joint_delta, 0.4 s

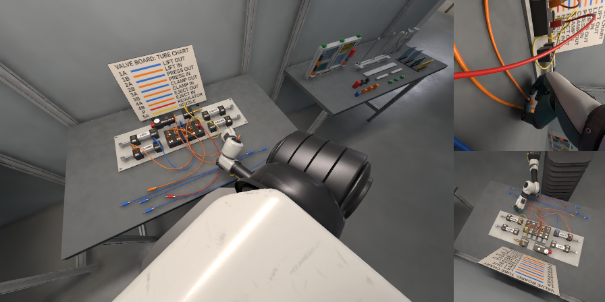R joints -17 13 101 -32 -53 12, 343 -409 1, -5 -61 -79, 100 -8 0, 10, tips 17 29 107, 18 65 107, 6 43 74, -10 40 66, -21 39 59. Torso joints 429. Base. Head -45 60. Camera 38 -51 695, 35 -35 -87, -71 -71 0

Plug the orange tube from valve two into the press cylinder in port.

R494506539515472483501t501500500i500499500m500500500r500500499l500500500 B500500500
